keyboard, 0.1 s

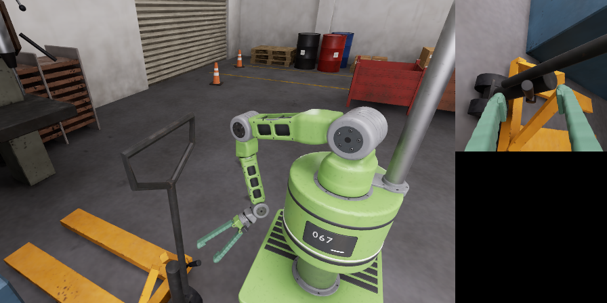R -90 993 771, -74 63 -25, -67 -73 14, 90. Camera 1515, 0 51 86, 100 0 0

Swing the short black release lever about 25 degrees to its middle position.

> d5 r9 w2
